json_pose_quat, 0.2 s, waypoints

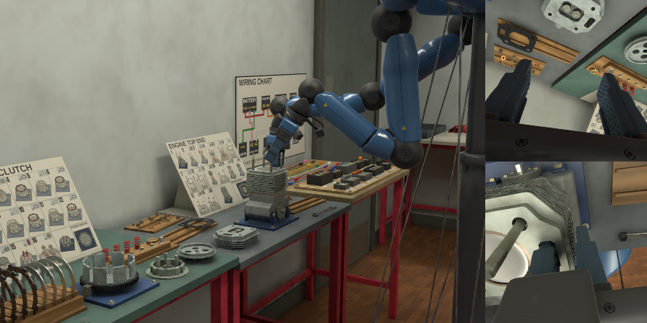R 582 133 957, 0 7 -100, 25 -97 -7, 22. L 361 390 1064, 44 27 -86, -58 81 -5, 68. Base. Camera -901 1708 1349, 72 -68 -17, -69 -73 0
{"right": {"position": [0.582, 0.133, 0.957], "rotation": [0.035, -0.991, -0.126, -0.005], "gripper": 0.022}, "left": {"position": [0.361, 0.390, 1.064], "rotation": [0.261, -0.302, 0.915, 0.060], "gripper": 0.068}, "base": [0.000, 0.000, 0.000]}

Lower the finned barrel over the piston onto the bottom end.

{"right": {"position": [0.582, 0.133, 0.958], "rotation": [0.008, -0.992, -0.126, 0.000], "gripper": 0.029}, "left": {"position": [0.362, 0.390, 1.064]}}
